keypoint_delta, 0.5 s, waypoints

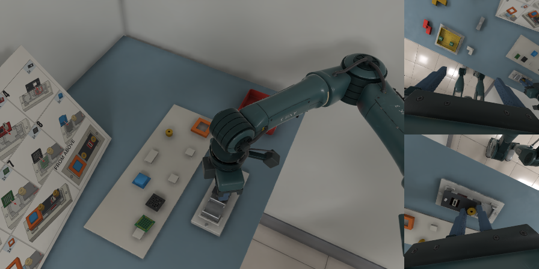R 68 685 366, 0 100 0, 16 0 -99, 25. L -118 411 -1, 0 100 0, 22 0 98, 110. Base. Camera 739, 3 80 60, 100 -4 0

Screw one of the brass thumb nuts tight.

R500500500519500471481500528
